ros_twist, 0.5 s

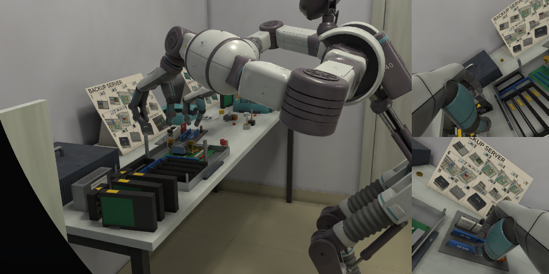R 712 -57 866, 10 1 -99, 99 -7 10, 4, tips 22 41 153, 24 76 155, 8 55 93. L 591 459 1016, 1 0 -100, -100 1 -1, 63, tips 22 -17 153, 30 -99 154, 6 -100 154. Base. Camera -33 1528 1325, 38 -88 -29, -92 -39 -4

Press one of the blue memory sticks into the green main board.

right_twist: {linear: {x: 0.000, y: -0.001, z: -0.022}, angular: {x: 0.00, y: 0.00, z: 0.00}}
right_gripper: {position: 0.006}
right_thumb: {thumb_x: 0.000, thumb_y: 0.000, thumb_z: 0.000}
right_index: {index_x: 0.000, index_y: 0.000, index_z: 0.000}
right_middle: {middle_x: 0.000, middle_y: 0.000, middle_z: 0.000}
left_twist: {linear: {x: 0.000, y: 0.000, z: 0.000}, angular: {x: 0.00, y: 0.00, z: 0.00}}
left_gripper: {position: 0.063}
left_thumb: {thumb_x: 0.000, thumb_y: 0.000, thumb_z: 0.000}
left_index: {index_x: 0.000, index_y: 0.000, index_z: 0.000}
left_middle: {middle_x: 0.000, middle_y: 0.000, middle_z: 0.000}
cmd_vel: {linear: {x: 0.000, y: 0.000}, angular: {z: 0.000}}
